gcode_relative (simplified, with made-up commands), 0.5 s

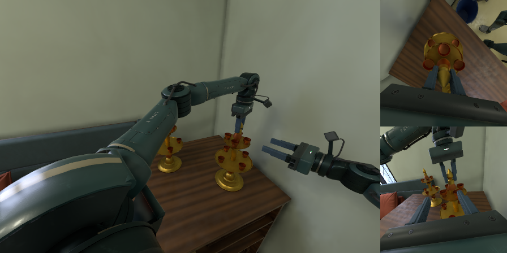R 565 160 342, 3 100 -7, 100 -3 0, 65. L 601 306 340, 0 0 -100, -99 -11 0, 28. Base. Head 49 27. Camera 90 69 619, 59 67 -46, 75 -66 0

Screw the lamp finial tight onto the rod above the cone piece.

T2 G91 G1 X0.1 Y0.7 Z-0.2 A-0.3 B-0.9 C-59.9 S0.1
